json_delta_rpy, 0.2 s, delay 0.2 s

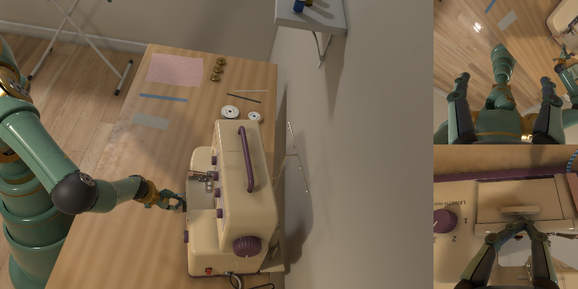R 333 -445 101, 62 -40 -67, 54 84 0, 0, tips 0 18 89, 0 21 102. L 358 -14 566, 0 0 -100, 0 -100 0, 83, tips 0 50 96, 0 -49 97. Camera 5 -888 1069, 45 46 -77, 79 -61 10

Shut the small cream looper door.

{"right": {"position": {"x": -18.1, "y": 10.0, "z": 10.5}}}
